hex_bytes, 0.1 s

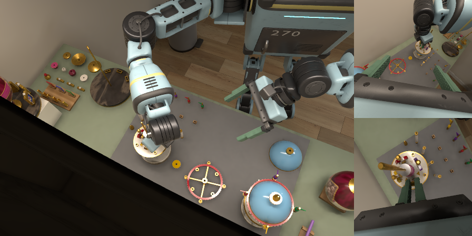R -149 862 320, -25 94 24, 69 0 73, 10. L 94 684 304, -75 64 -16, -20 0 98, 110. Base. Camera 1051, -9 91 41, 100 9 0

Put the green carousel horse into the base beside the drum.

7F580181D800800800EEF800800800800800800000800800800
